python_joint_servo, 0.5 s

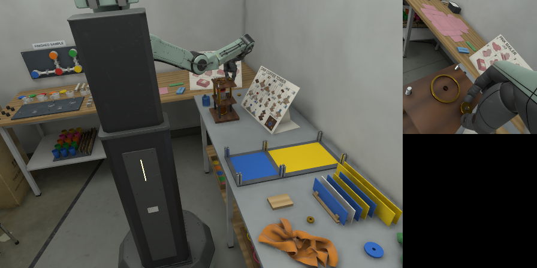R joints 65 53 49 37 -95 -79, 485 -561 262, 0 0 -100, 94 34 0, 10, tips 15 35 149, 26 74 150, 8 54 85, -13 50 74. Torso joints 726. Base. Camera -1051 -116 885, 83 -13 -54, -19 -98 -7
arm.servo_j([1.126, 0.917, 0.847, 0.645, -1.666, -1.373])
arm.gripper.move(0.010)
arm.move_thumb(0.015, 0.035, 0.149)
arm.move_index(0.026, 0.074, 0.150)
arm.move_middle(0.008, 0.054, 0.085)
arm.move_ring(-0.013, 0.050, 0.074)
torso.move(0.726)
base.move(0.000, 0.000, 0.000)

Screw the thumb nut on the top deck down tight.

arm.servo_j([1.126, 0.916, 0.849, 0.645, -1.667, -1.372])
arm.gripper.move(0.019)
arm.move_thumb(0.021, 0.029, 0.149)
arm.move_index(0.021, 0.080, 0.150)
arm.move_middle(0.008, 0.054, 0.084)
